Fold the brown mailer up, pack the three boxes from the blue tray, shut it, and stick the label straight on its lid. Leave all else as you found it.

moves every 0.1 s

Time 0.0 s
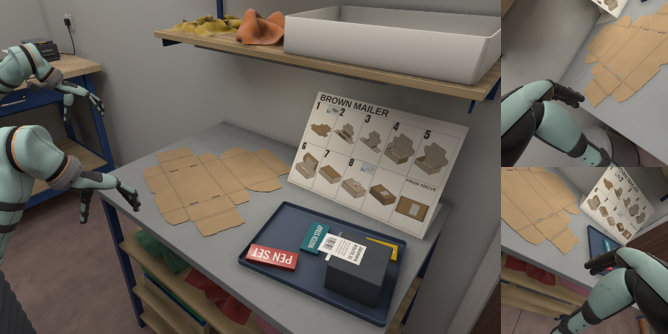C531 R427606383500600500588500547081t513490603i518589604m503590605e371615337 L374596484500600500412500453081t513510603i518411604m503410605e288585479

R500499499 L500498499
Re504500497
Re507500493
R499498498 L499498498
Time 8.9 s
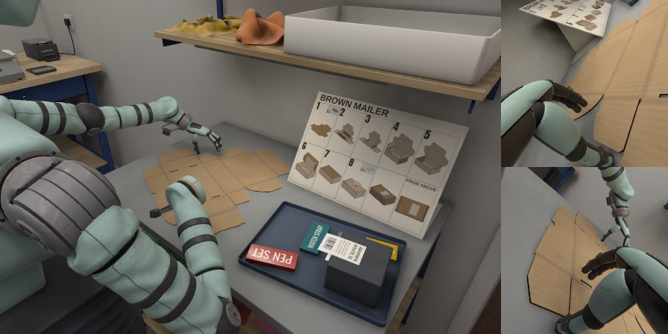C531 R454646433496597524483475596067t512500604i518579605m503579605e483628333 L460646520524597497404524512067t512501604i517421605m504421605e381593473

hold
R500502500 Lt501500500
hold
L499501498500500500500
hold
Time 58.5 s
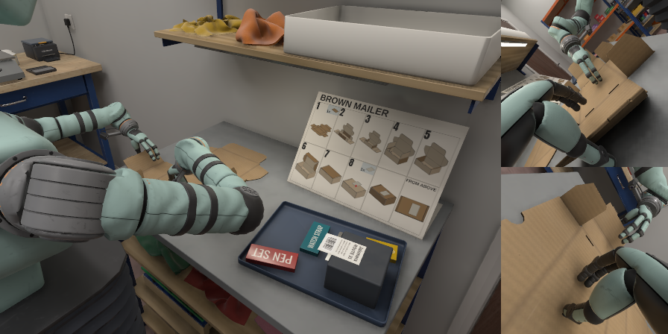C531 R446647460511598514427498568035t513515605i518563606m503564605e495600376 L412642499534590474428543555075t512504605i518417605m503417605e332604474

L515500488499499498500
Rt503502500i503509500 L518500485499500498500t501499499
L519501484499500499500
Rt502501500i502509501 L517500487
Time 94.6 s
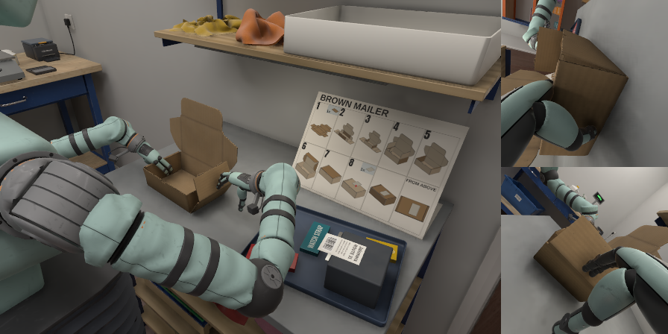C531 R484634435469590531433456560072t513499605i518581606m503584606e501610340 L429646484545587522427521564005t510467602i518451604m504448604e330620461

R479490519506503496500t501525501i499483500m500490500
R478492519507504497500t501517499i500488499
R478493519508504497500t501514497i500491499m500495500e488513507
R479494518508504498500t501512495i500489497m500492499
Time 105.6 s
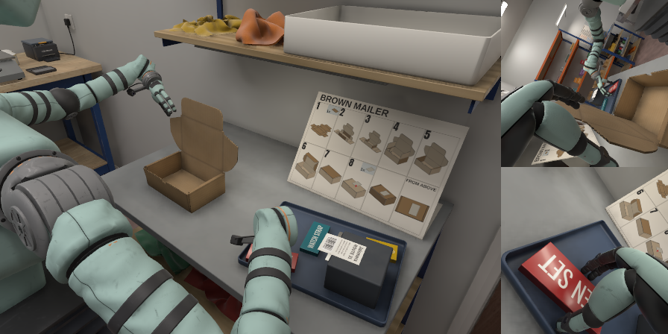C531 R515647390500600500529500596065t512500605i518578606m503578605e494600295 L434601504549583472467547582081t513509604i518413605m504413605e360586483

Rt500510500i499491500m500490500
Rt500511500i500489500m500488500
Rt500511500i500490500m500488500
Rt500510500i500490500m500495500
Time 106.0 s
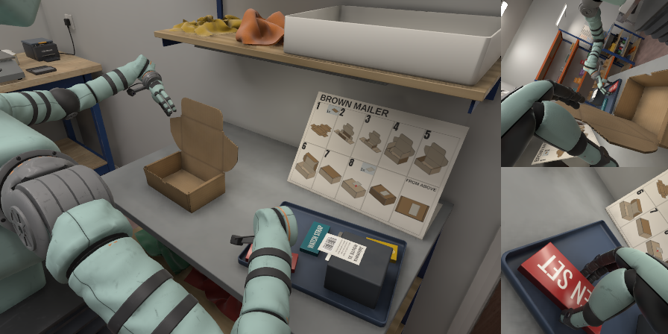C531 R515647390500600500530500596047t513509605i518568606m503568606e494600295 L434601504549583472467547582081t513509604i518413605m504413605e360586483

Rt501507499i500496499m500498499
Rt501519497i500491498m501495498
Rt502529493i499484496m501491497
R499495500t502528494
R499487500t502529493i499480496m500488497
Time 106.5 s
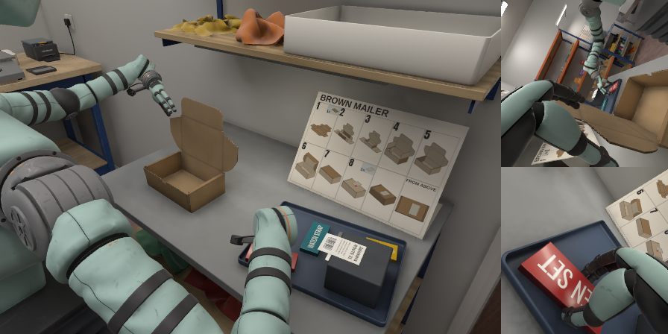C531 R515646390500600500530500596044t513511604i517567605m504568605e494600295 L434601504549583472467547582081t513509604i518413605m504413605e360586483

R499479499500499500500
R499474499t502529493e507488500
R499478500e505491501
R499488500e504495502
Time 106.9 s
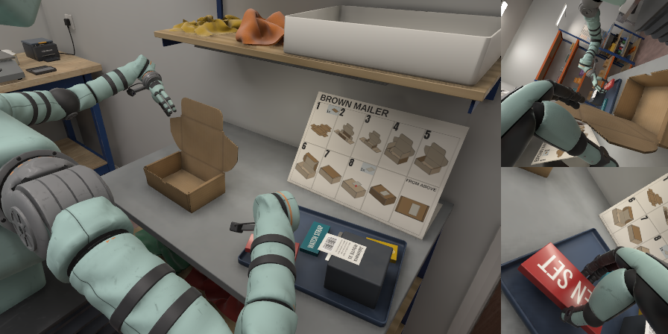C531 R515637390500600500529500596044t513511605i517567605m503567605e497595295 L434601504549583472467547582081t513509604i518413605m504413605e360585483

Re502499501
hold
hold
R499476500
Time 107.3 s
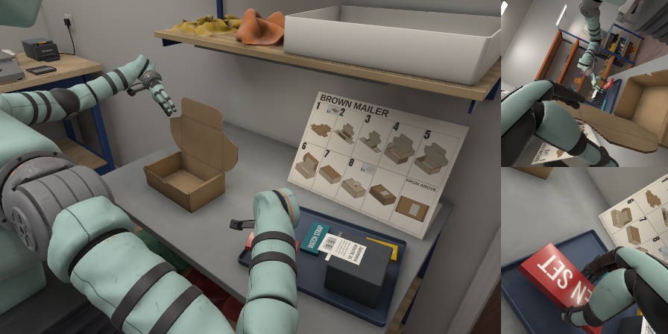C531 R515637390499600500529500596044t513511605i517567605m503567605e497594295 L434601504549583472467547582081t513509604i518413605m504413605e360586484

R498455502
R489456512500502500500
R480467524500505500500
R474481533500506500500e519503538
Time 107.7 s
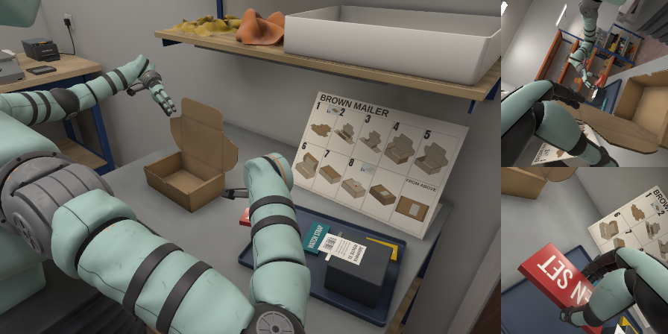C531 R510620396500600500532500595044t513511605i517567605m503567605e504583300 L434601504549583472467547582081t513509604i518413605m504413605e360586484

R470494538500507500500e516518548
R469499541501507500500e512523555
R468499541501507500500e509521559
R467499541501507500500e504518562
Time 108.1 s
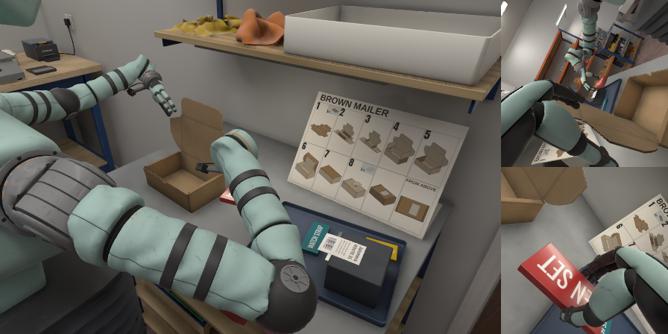C531 R497619413500600499543500591044t513511605i517567605m503567605e510592323 L434601504549583472467547582081t513509604i518413605m504413605e360586484

R467499541501508500500e499516562
R466499540501508501500e494513562
R466500539500507501500e489510560
R465500537500507500500
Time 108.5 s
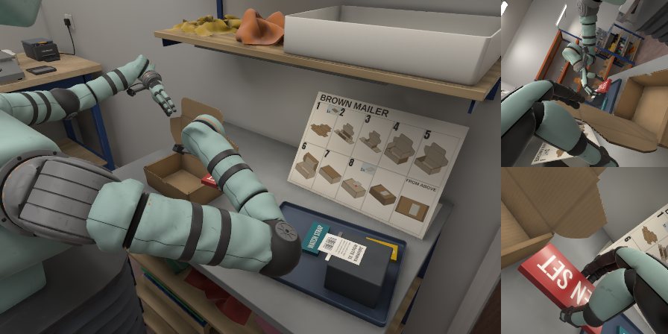C531 R483620432500600499553501585044t513510605i517567605m503567605e508597351 L434601504549583472467547582081t513509604i518413605m504413605e360586484

R464501536501507500500
R463502535501507500500
R462501535501507500500t501530493
R462501536501507500500
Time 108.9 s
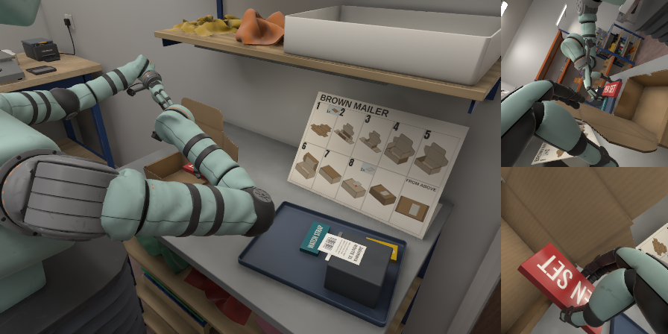C531 R467621448500600499562500579044t513510605i517567605m503567605e498598374 L434601504549583472467547582081t513509604i518413605m504413605e360586483

R464503535501506501500
R467512531
R472523526501501500500
R484535515
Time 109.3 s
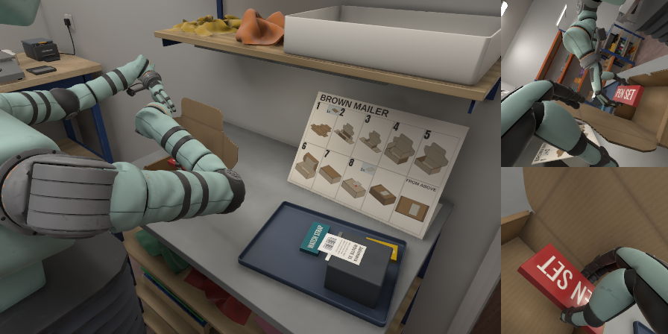C531 R452627463501600499566500575044t512510605i517567605m503567605e484599390 L434601505549583472467547582081t513509604i518413605m504413605e360586483

R495544504501500501500
R500539499
R502529498
R501519498
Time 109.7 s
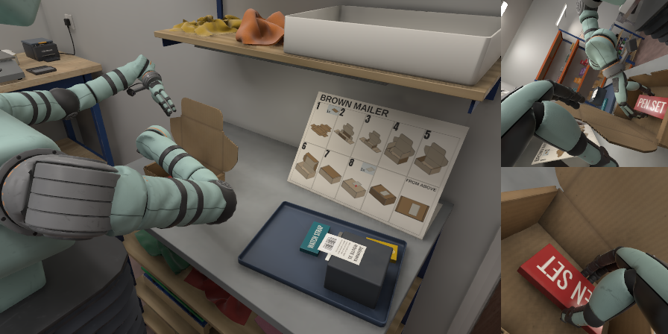C531 R450644465500600500566500575044t512510605i517567605m503567605e481605388 L434601504549583472467547582081t513509604i518413605m504413605e360586483

R501510498t501523496i500486498m500491499
R501504498t500508500i500495500m500497500
Rt500499500i500501500m500501500
Rt500499500i500501500
